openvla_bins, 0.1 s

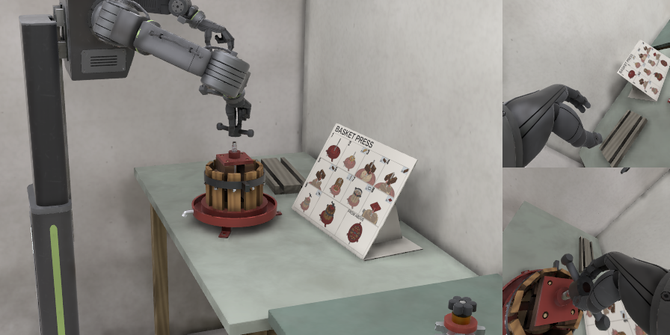R -49 -113 2193, 0 95 30, 24 -30 92, 29, tips 12 17 104, 20 58 105, 5 59 105, -8 36 47, -18 35 43. L -101 -387 2500, 24 95 19, -96 21 16, 46, tips 12 -10 105, 20 -69 106, 5 -68 106, -9 -34 56, -18 -33 50. Base. Camera 847, 1 -95 -31

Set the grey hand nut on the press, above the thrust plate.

128 129 129 128 128 128 46 128 128 128 128 128 128 128 128 128 128 128 128 128 128 128 128 128 128 128 128 128 148 128 128 128 128 128 128 128 128 128 128 128 128 128 128 128 128 128 128
